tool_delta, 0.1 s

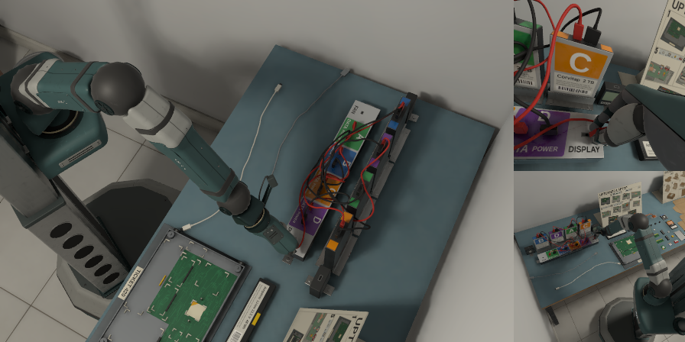R -14 1372 490, 22 94 25, 58 8 -81, 0, tips 5 38 125, 18 49 125, 6 44 65. Base. Camera 1431, -7 89 45, 100 7 0

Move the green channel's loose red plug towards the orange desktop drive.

R499500502500500500500t511516496i501488495m500501498 B500500500
